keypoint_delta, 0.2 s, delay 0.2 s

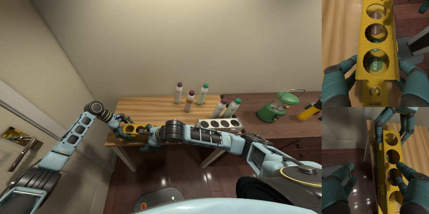R -70 519 244, -53 81 26, 9 -25 96, 89, tips 19 -53 131, 19 52 131, -19 53 131, -19 -52 131. L -191 566 322, 57 82 -5, -8 0 -100, 67, tips 19 42 131, 19 -41 131, -19 -42 131, -19 42 131. Base. Head -12 48. Camera 618, 0 75 67, 100 0 0

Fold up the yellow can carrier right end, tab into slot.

R585493512479479470486509483t500500500i500501500m500500500r500499500 L502500500500500515498500485t500484499i500526496m500527496r500474496 B500500500
